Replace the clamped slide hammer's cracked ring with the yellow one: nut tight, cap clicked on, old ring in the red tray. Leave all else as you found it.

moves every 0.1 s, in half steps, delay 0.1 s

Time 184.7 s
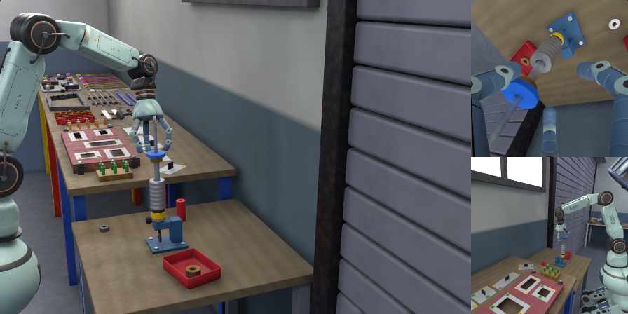C517 R436612643512594468564517575072t500456647i538522646m462522647e371524604

R504534564510500503500t500505499i497498500m504498499
R522560558514500507500t500505499i494497499m507496498
R537576550518500507500t500503500i497499500m503498500
R541582549520500507500t500504499i496498499m504497499
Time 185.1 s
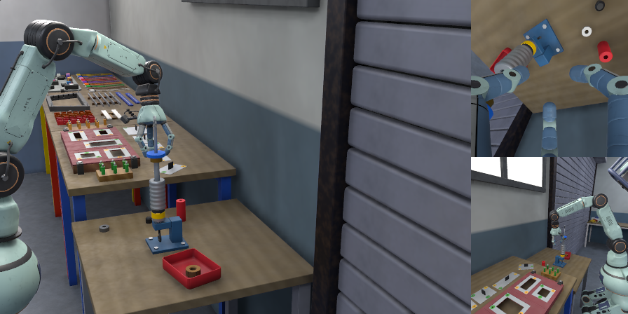C517 R438621657509596475564514576051t500466646i529517646m471517646e377529612

R541582549520498507500t500505499i494496499m506496499
R543584551520498507500t500501500i499499500m502499500
R543582551520500505500t500504499i495497499m505498499
R543584551520500505500t500498501i503502501m497502501
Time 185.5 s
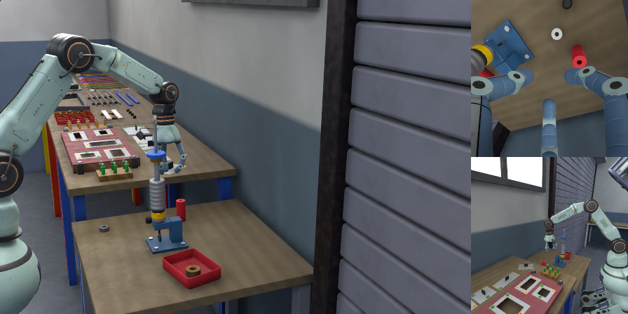C517 R447639668504599488563507578042t500470646i525514646m476514646e388539620

R537584544518498505500
R530584534514498505500i503502501
R519568519510500503500
R507550508
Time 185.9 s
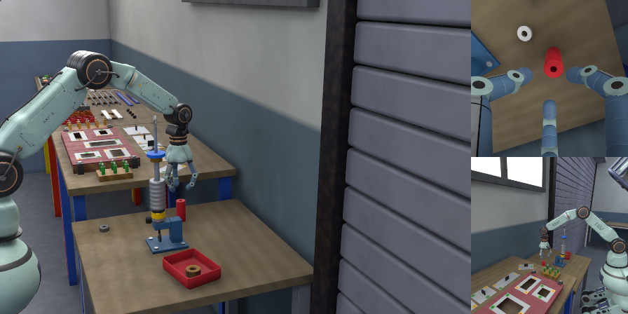C517 R454657677500600498562502578046t500469646i527515646m473515646e398551627

R502526502
R500510500
hold
hold
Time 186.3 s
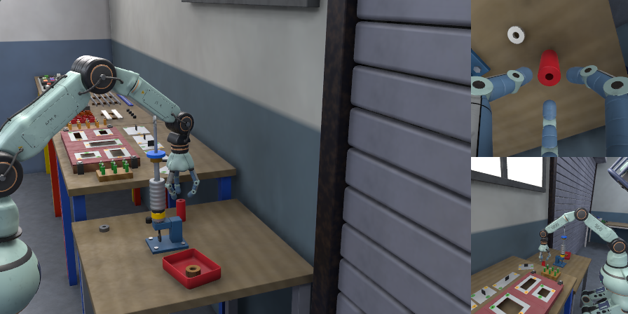C517 R455662678500600500562500578046t500469647i527515646m473516646e400555629

hold
R500508500
R500520500
R498534500
R498542500t500501500
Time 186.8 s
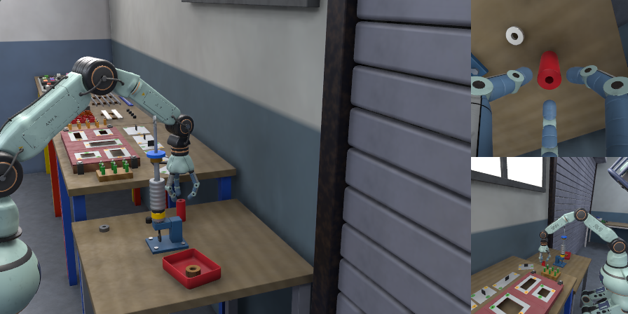C517 R455665678500600500562500578046t500469647i527515646m473516646e401556629

R500536500t500504499i495497499m505497499
R500522500t500505500i497498500m503498500
R500510500t500506500i496497500m505497500
R500502500500502500500t500504499i495497499m505497499
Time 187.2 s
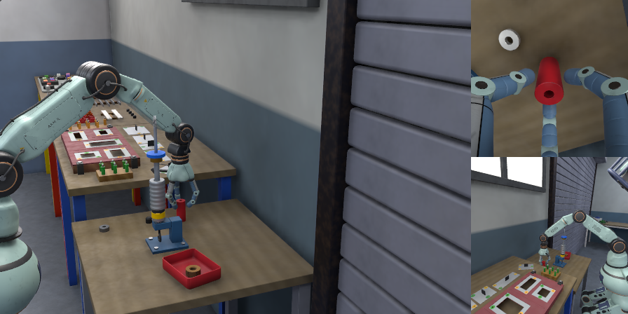C517 R455672678500600500562500578039t500473646i524514646m476514646e403559631

R500500500t500503500i497498500m503498500
R500500500500502500500t500504501i497498501m503498501
Rt500503501i497499501m502499501
Rt500504500i496498500m503498500
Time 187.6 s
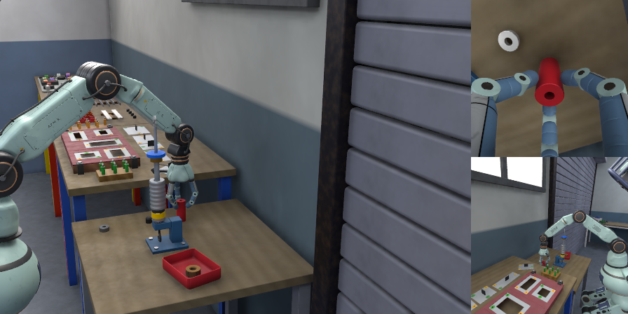C517 R455672678500600500563500577030t500477647i520511647m480512647e403559631

Rt500504498i495497498m505497498
Rt500509496i489494494m511494494
R500498500t500512494i484491491m516491491
R500488500
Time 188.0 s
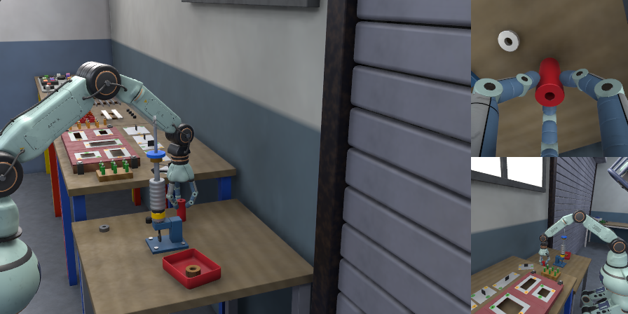C517 R455672678500600500563500577027t500479646i519511646m481511646e403559631

R500472500m514492493
R500448498
R498426494500498500500
R495410484500494500500
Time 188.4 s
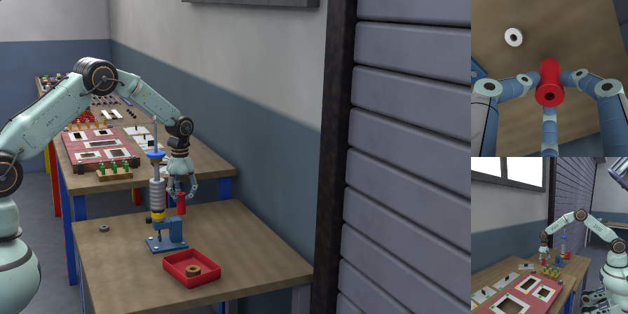C517 R455663678500600500563500577026t500480646i518510646m482511646e401556629

R492400475500490500500
R492398469500486500500
R490400465500486500500
R490400465498486500500
